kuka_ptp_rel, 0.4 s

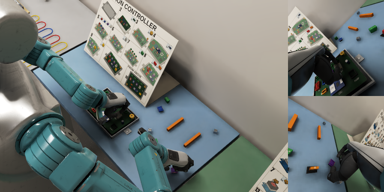R joints 36 56 -71 119 9 -86 105, 399 -302 819, 2 -1 -100, 80 -60 3, 23, tips 16 21 106, 17 73 107, 6 43 75. L joints 48 16 -89 106 3 -90 88, 394 3 826, 6 1 -100, -100 1 -6, 4, tips 18 -32 107, 19 -58 108, 6 -45 63. Torso joints 350. Base. Camera -57 -648 1917, 42 47 -78, 76 -65 1

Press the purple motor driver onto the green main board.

L: PTP_REL {A1 -0.11, A2 0.19, A3 -0.03, A4 0.16, A5 -0.11, A6 0.04, A7 0.03}
L: GRIP(0.0)
